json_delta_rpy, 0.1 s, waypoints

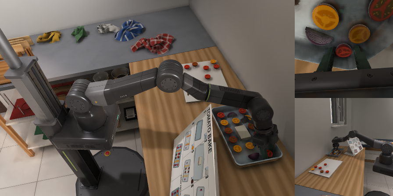R 880 -148 28, 28 -25 -93, 67 74 0, 40. Base. Camera 540 -705 938, -17 69 -71, 99 11 -13

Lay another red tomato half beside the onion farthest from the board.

{"arm": {"position": {"x": -0.1, "y": -0.1, "z": 0.5}, "rotation": {"roll": 0.3, "pitch": 0.3, "yaw": 0.0}, "grip": 0.34}, "base": {"forward": 0.6, "left": -0.5, "turn_left": 0.0}}
